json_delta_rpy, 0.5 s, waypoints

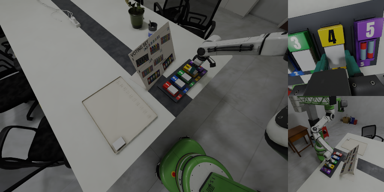R 601 -473 57, -1 1 -100, 2 -100 -1, 45. Base. Head -42 65. Camera 487 154 658, 31 -28 -91, -67 -74 0

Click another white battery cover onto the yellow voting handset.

{"arm": {"position": {"x": 0.1, "y": -0.1, "z": -4.3}, "grip": 0.59}, "base": {"forward": -0.1, "left": 0.0, "turn_left": 0.0}, "head": {"pan": 0.0, "tilt": -0.1}}
